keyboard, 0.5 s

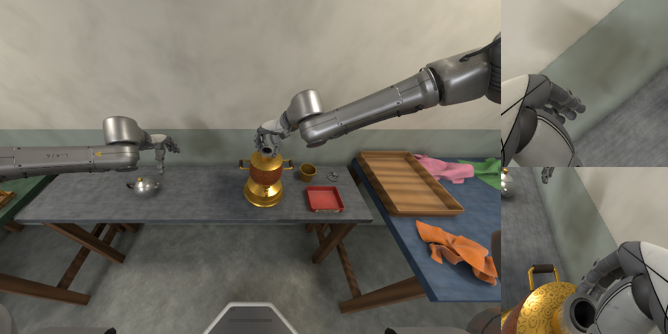R 63 431 499, 1 100 0, -73 0 69, 46, tips 14 20 134, 26 81 135, 7 83 135, -11 76 131. L -319 481 500, 0 100 0, -10 0 -99, 104, tips 9 10 133, 25 -112 134, 7 -113 136, -11 -113 131. Base. Head 0 46. Camera 684, 0 72 69, 100 0 0

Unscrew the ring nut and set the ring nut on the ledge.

R> d1 r1 w2 q18 x15 L> a1 B 0 0 -0.1
